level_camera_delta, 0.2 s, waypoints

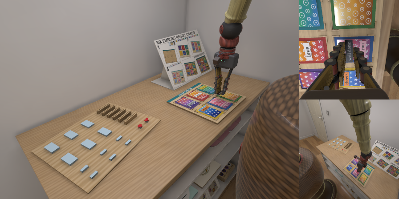R 321 414 797, -1 100 0, 71 0 -70, 16. Base. Camera 489, -2 49 87, 100 5 0

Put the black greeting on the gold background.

R544506531500502499496 B500500500
